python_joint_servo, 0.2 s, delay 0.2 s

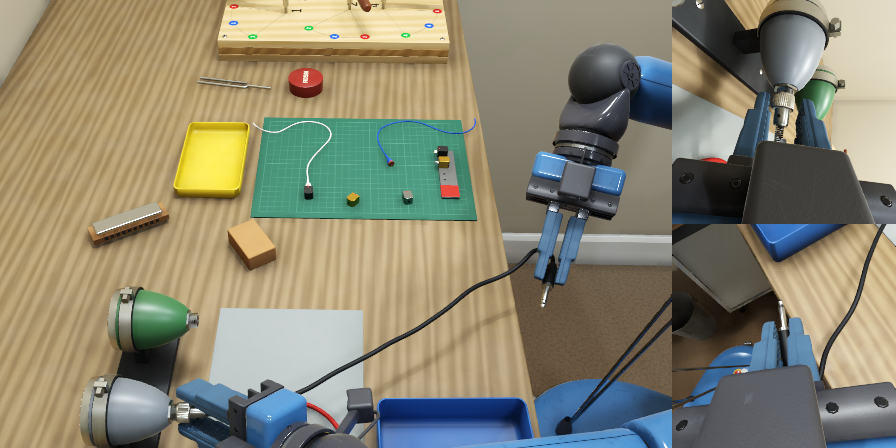R joints -17 -24 139 36 -80 -45, 333 -3 83, 30 70 -64, 92 -40 0, 11. L joints 8 18 79 61 -53 1, 707 149 72, 73 -60 -31, -2 -48 88, 27. Torso joints 609. Base. Camera 593 554 709, -3 -71 -70, -100 4 0
right.servo_j([-0.294, -0.411, 2.418, 0.635, -1.393, -0.779])
right.gripper.move(0.011)
left.servo_j([0.145, 0.316, 1.376, 1.071, -0.931, 0.022])
left.gripper.move(0.027)
torso.move(0.609)
base.move(0.000, 0.000, 0.000)

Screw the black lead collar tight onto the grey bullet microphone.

right.servo_j([-0.294, -0.412, 2.419, 0.635, -1.393, -0.779])
right.gripper.move(0.000)
left.servo_j([0.177, 0.332, 1.231, 1.414, -0.920, -0.067])
